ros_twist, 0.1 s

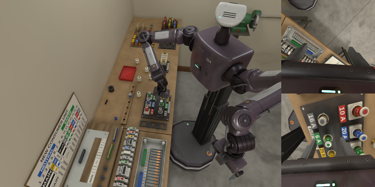R 315 -143 108, 0 1 -100, 73 -69 0, 63. L 402 481 471, 0 0 -100, 0 100 0, 110. Base. Camera 771 594 1249, -24 -59 -77, -90 43 -5

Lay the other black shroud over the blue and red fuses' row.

right_twist: {linear: {x: 0.178, y: 0.157, z: -0.028}, angular: {x: -0.04, y: 0.01, z: -1.73}}
right_gripper: {position: 0.063}
left_twist: {linear: {x: 0.003, y: 0.001, z: -0.001}, angular: {x: 0.00, y: 0.00, z: 0.00}}
left_gripper: {position: 0.110}
cmd_vel: {linear: {x: 0.000, y: 0.000}, angular: {z: 0.00}}
